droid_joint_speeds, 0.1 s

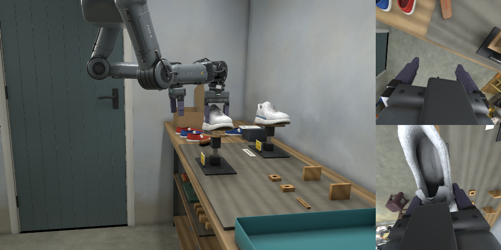R joints 13 -6 -44 83 10 -99 -57, 408 34 210, 0 -8 -100, 100 1 0, 70. L joints -26 -4 8 121 22 -90 -17, 282 312 200, 7 1 -100, 22 -98 0, 94. Torso joints 727. Base. Camera 65 -1234 463, 17 96 -21, 99 -17 2

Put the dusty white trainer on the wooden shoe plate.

[0.01, -0.03, 0.02, -0.12, -0.01, 0.09, 0.00, 0.31, 0.00, 0.00, 0.00, 0.00, 0.00, 0.00, 0.00, 0.00, 0.000, 0.000, 0.000, 0.00]
